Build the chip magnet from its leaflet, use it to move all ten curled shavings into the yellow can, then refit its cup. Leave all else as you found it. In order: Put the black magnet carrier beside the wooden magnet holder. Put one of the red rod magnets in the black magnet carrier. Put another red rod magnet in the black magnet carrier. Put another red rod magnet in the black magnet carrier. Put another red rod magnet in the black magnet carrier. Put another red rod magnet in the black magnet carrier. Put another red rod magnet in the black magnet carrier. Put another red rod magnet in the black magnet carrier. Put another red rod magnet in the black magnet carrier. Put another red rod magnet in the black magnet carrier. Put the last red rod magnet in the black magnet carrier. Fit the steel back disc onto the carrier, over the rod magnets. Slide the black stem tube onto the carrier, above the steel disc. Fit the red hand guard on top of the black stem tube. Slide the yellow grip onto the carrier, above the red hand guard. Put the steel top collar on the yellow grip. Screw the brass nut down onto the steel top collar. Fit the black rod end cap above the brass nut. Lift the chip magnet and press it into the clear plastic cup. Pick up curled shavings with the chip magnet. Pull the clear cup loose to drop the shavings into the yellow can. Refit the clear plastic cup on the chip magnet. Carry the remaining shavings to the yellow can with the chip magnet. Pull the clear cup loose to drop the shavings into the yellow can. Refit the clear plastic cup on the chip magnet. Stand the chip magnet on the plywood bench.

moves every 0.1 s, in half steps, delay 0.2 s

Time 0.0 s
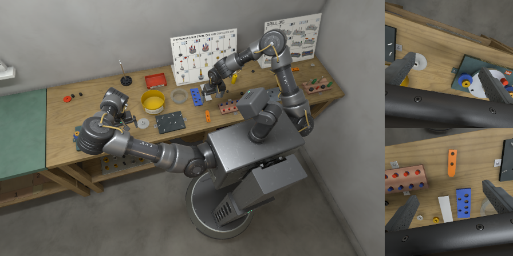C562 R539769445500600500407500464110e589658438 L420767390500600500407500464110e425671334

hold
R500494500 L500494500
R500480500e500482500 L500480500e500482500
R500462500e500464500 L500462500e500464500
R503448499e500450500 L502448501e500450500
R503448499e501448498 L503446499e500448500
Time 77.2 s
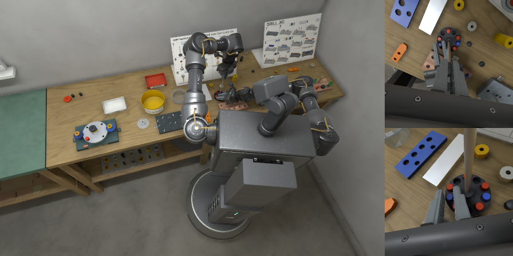C562 R554805476433564537548500588016e656731439 L558767482500600500583500556006e511677449

R501490498
R503478499
R510470495
R523466488500500500503
R549476478e552474494
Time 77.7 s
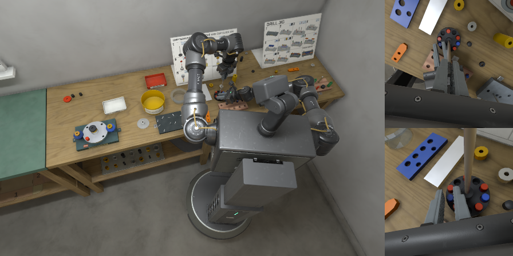C562 R555803476433564537548500588016e657730440 L558767482500600500583500556006e511677449

R575488469499500502505e576480485 L500496500500506500500
R593500465 L500498500500532500500
R596504464 L503498499502560501500
R584504468 L503498499502580501500
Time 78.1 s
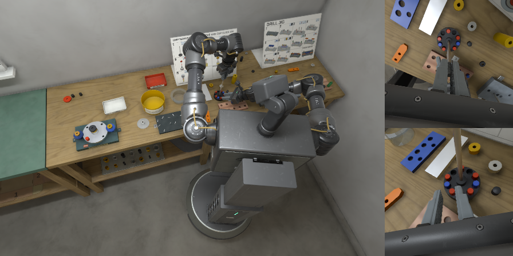C562 R565799471433564537548500587023e666725439 L558767483500600500584500554006e511677449

R565504473 L501496498500584500500e513474492
R535500484 L499498497500584500500
L498496499500580500500
L498498499500554500500
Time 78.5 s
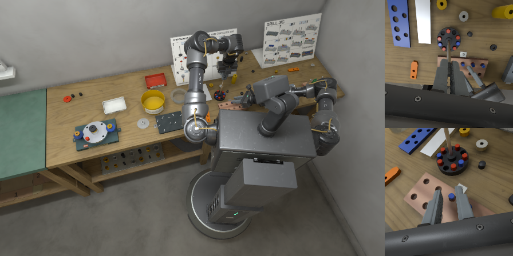C562 R580800466433564537548500587023e681725433 L559767482500600500600500507006e512674448

hold
hold
hold
R492506506
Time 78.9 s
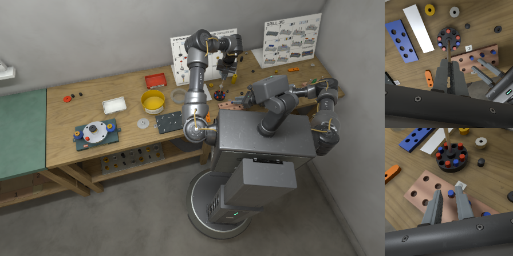C562 R580800465433564537548500588023e683725432 L558767483500600500597500476006e513671447

R484512512
R482518511
R487518508500500500497
R492518504
R497514501
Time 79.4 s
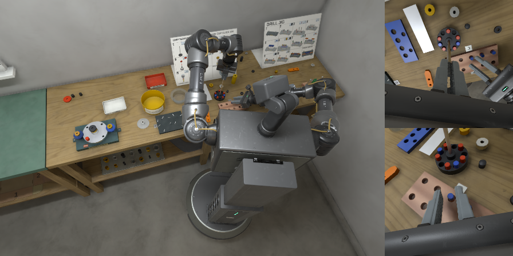C562 R578802467433564537548500588023e680726433 L558767483500600500597500476006e513671447

R501510498
hold
hold
R500498500500500500489
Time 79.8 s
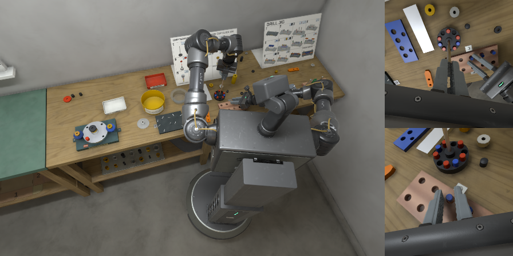C562 R577805468432564537548501588020e679729433 L558767483500600500597500476006e513671447

hold
hold
hold
hold
hold
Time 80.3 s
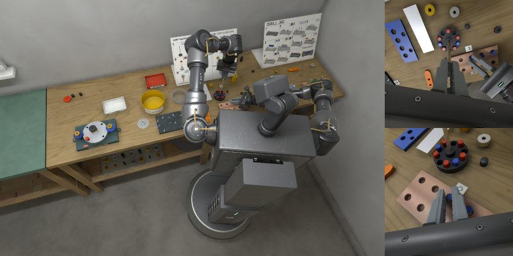C562 R577805467432564537548501588011e679729433 L558767483500600500597500476006e513671447

R500486500
R500474500
R500456500
R499452504
R489462534
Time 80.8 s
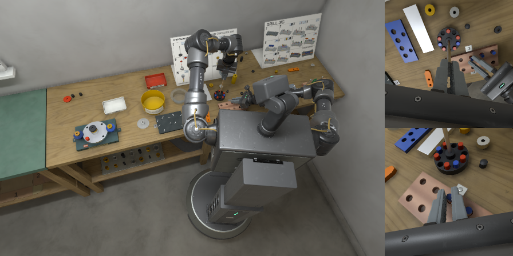C562 R577803468432564537548501588011e679727433 L558767483500600500597500476006e513671447

R481484565501500498500e462478521
R476500581e450486524
R479504571
R487506540
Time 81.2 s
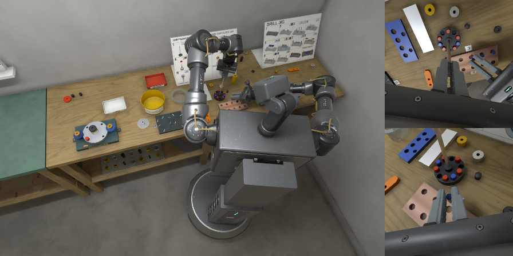C562 R576796473433564537548500588011e677722435 L559766482500600500597500476006e513671447

R495500515500500500500
hold
hold
hold
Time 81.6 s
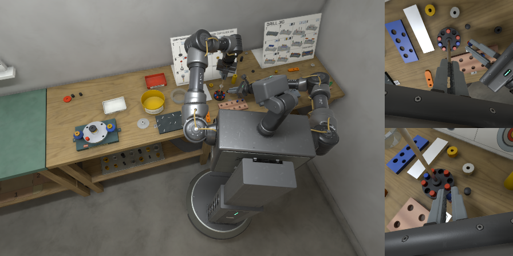C562 R573797483433565536548500588011e671722438 L558767483500600500597500476006e513671447

R479502512
R459504523
R444504530
R445504528
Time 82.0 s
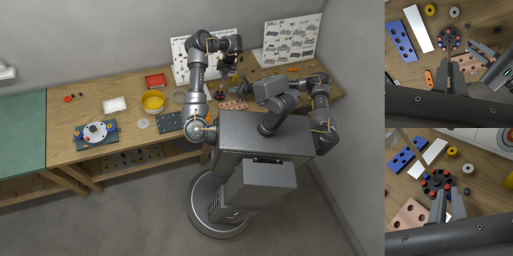C562 R572797483433565537548500588011e670722438 L558767483500600500597500476006e513671447

R460506521
R478510510
R494512504
R499514502
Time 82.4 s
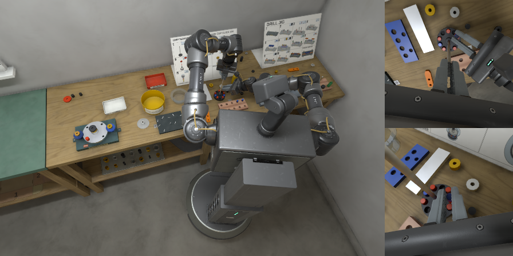C562 R562798489433565536548500588011e660724440 L558767483500600500597500476006e513671447

R502516501
R499516497
R499516497
R500516500
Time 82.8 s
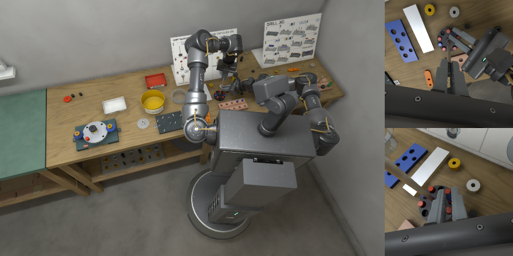C562 R561801490433565537548500588011e658726440 L558766483500600500597500476006e513671447

R500516500
R500516500
hold
R501504498
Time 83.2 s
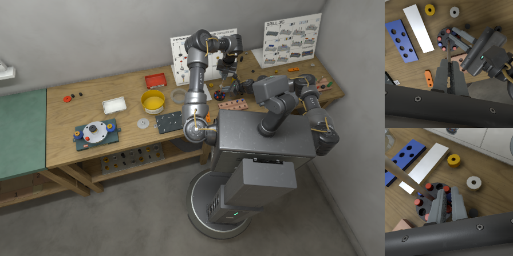C562 R561804490433564537548500588011e657728440 L558767483500600500597500476006e513671447

hold
hold
R500500500500500500505
hold
hold
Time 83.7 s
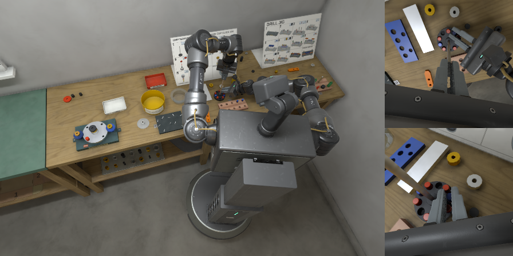C562 R561805489433564537548500588010e657729440 L558767483500600500597500476006e513672447

hold
R501492498
R501482498
R511470493
R527466481
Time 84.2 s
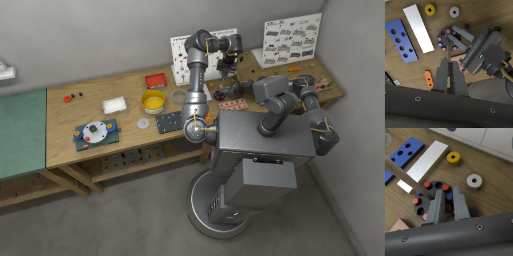C562 R561805489433564536548500588016e657729440 L558767483500600500597500476006e513671447

R551472464500500500504
R577486445
R594498429500500500507e600486469 L503498499500512500500
R600502425 L503498499500536500500
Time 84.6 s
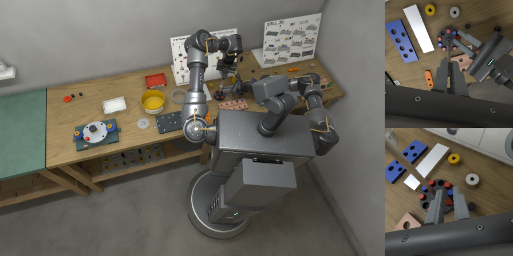C562 R566799486433564537548500588016e664725439 L558767483500600500597500476006e513671447

R588502429 L501498498500554500500
R571504443 L499498497500562500500
R548502461 L498498499500550500500
R523502480 L500496500500530500500
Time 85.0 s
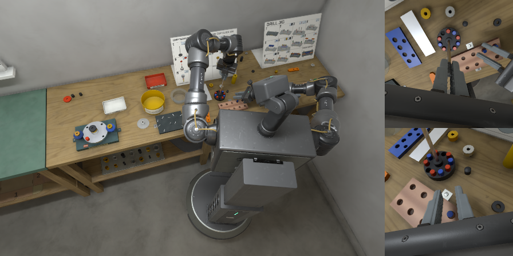C562 R584799473433564537548500588023e683723432 L559767483500600500591500458006e514670447

hold
L500498500
hold
R499500502
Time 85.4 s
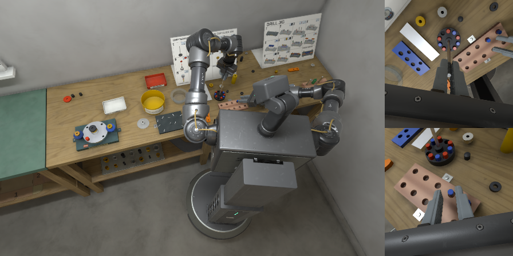C562 R590800468433564537548500588023e690723429 L559766482500600500579500438006e515669446

R492504506
R482510511
R480516510
R485518508500500500497
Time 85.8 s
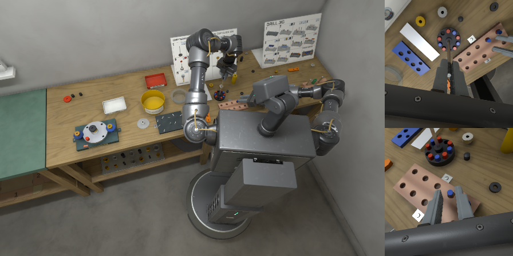C562 R589800468433564537548500588023e689723429 L559767482500600500579500438006e515669446

R495518503
R497516501
R500510500
hold
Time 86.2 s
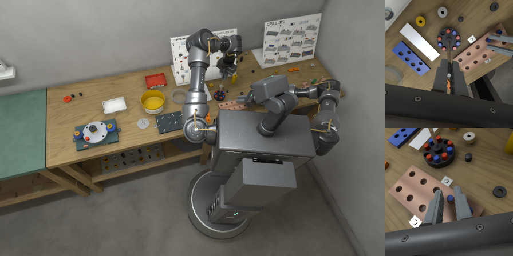C562 R586803470433564537548500588020e686726430 L558767483500600500579500439006e515669446

hold
R501500498500500500489
hold
hold
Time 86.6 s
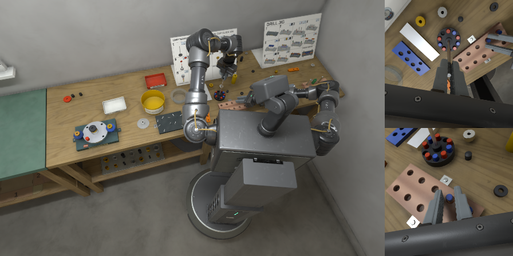C562 R586805470433564537548500588020e685727430 L558767483500600500579500439006e515669446

hold
R500488500
R500476500
R500462500
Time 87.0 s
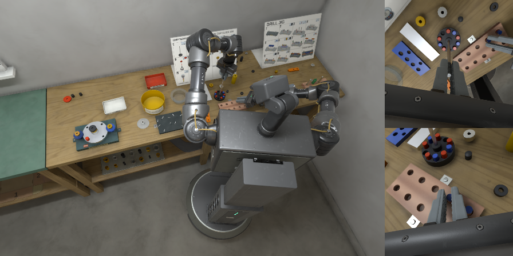C562 R586805470433564537548500588011e685727430 L559767483500600500579500439006e515669446

R496458499
R479460500e489466513
R456468499
R427482500
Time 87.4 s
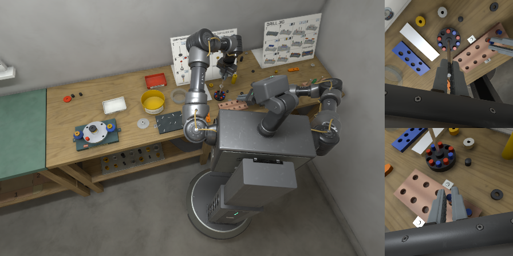C562 R586798470433564537548500588011e687723430 L559767483500600500579500439006e515669446

R408494498
R410506498
R432512497
R463510499
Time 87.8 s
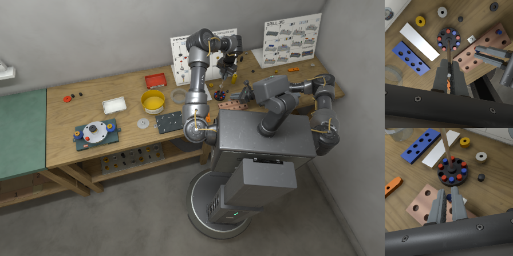C562 R572795470433564536548500588011e677721435 L558767483500600500579500439006e515669446

R486502498
hold
hold
hold
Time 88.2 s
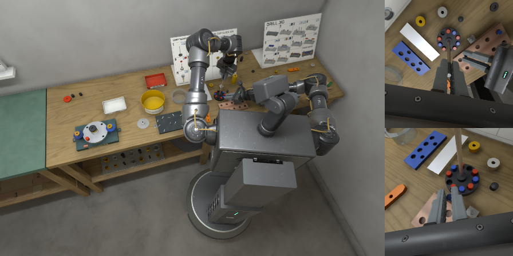C562 R565797470433564537548500588011e669724438 L558767483500600500579500439006e515669446

R479502512
R459502523
R445504528
R448506525
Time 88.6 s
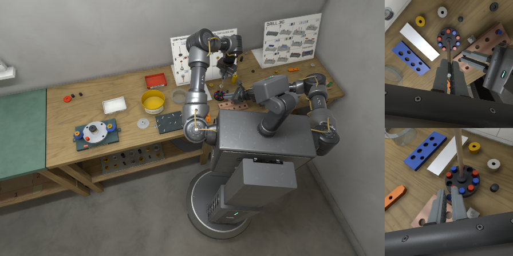C562 R563797471433564537548500588011e668724438 L559767482500600500579500439006e515669446

R463508517
R482510509
R497512503e489504501
R500514500
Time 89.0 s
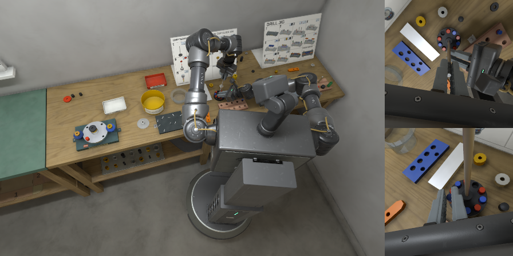C562 R554798476433564536548500588011e658726440 L558767483500600500579500439006e515669446

R500514500
R500516500
R500516500
R501516498
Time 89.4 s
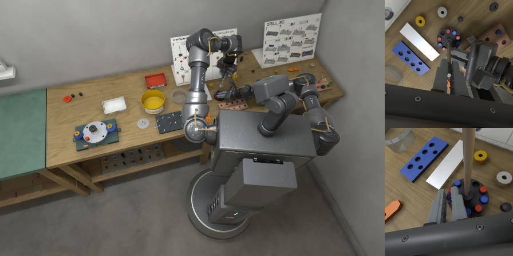C562 R554801476433564536548500588011e657727440 L558767483500600500579500439006e515669446

R501516498
R501514498
R500510500
hold
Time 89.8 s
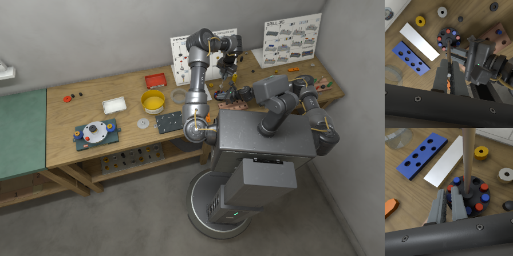C562 R554804476433564537548500588011e656729440 L559767483500600500579500439006e515669446

hold
R501500498
hold
hold
R500500500500500500505
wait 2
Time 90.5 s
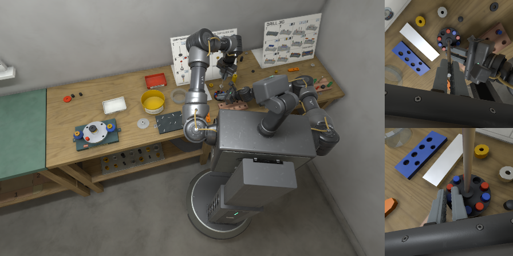C562 R554805476433564537548500588011e656730439 L558767483500600500579500439006e514669446

hold
R501496498
R501488498
R503476497
R516468495
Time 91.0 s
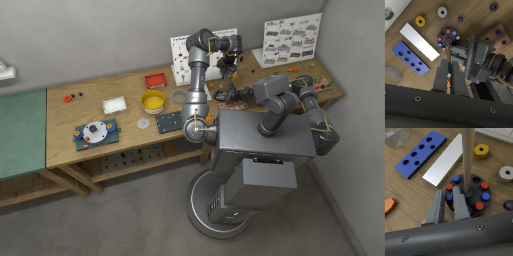C562 R554805476433564537548500588016e656730439 L558767483500600500579500439006e515669446

R535466488500502500503
R569478487500504500500
R599490488500506500505 L501496498500504500500
R617502489500506500500e600488469 L501496498500530500500e495506503
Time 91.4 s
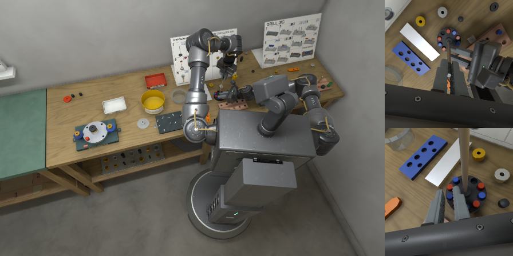C562 R557800475433564537548500588016e660727440 L558767483500600500579500439006e515669446

R619504488500506500500e600490463 L503498499500560500500
R618502487500508500500e598488458 L500498500500580500500e498502499
R613502488500508500504e593490452 L498498499500584500500e496504501
R598502489500506500500 L498496499500584500500
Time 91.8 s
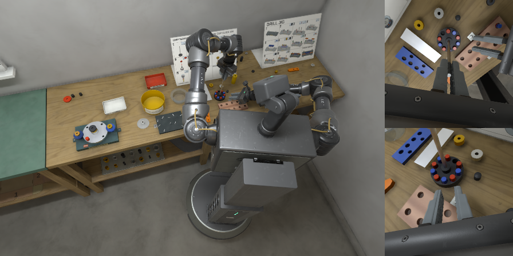C562 R577799473434564540552500586021e678724434 L559767482500600500566500425006e514670446

R576502493500504500500 L500498500500578500500
R544502495 L500498500500554500500e501496498
R517500499
hold
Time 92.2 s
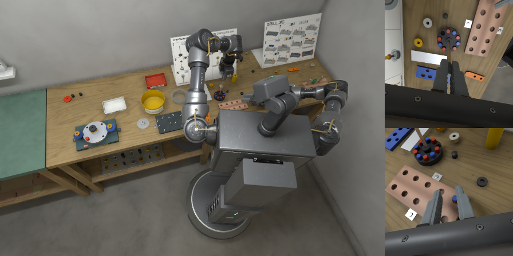C562 R596800471436564542555500583025e693723426 L559767483500600500518500402006e514669446

hold
hold
R492506506
R484512512500500500497
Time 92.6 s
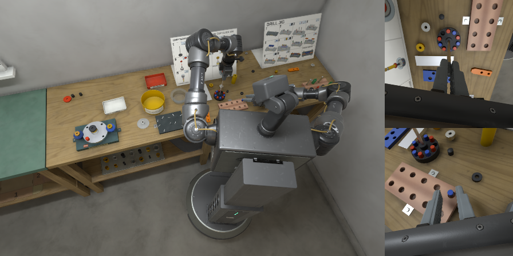C562 R599800471436564543556500583025e695722425 L558767483500600500507500400006e514670446

R479516512
R484516510
R492518504
R498516499
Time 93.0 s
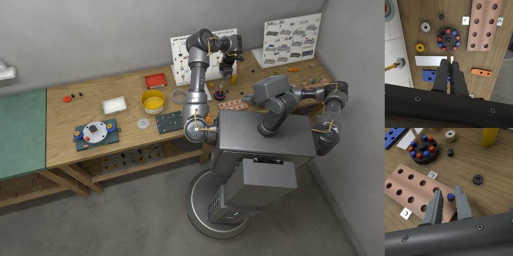C562 R596802472436564543556500583022e692724426 L558767483500600500508500400006e514670446

R501510498
R500504500502500501497
hold
R500500500500500500490
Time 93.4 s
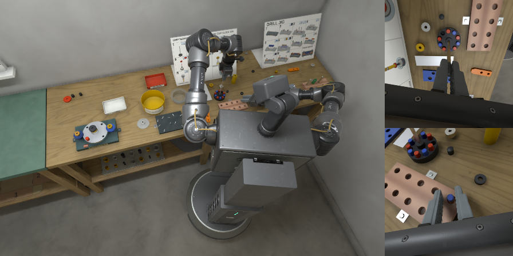C562 R595805473436564543556500583022e691726427 L558767483500600500508500400006e514670446

hold
hold
hold
R501488498
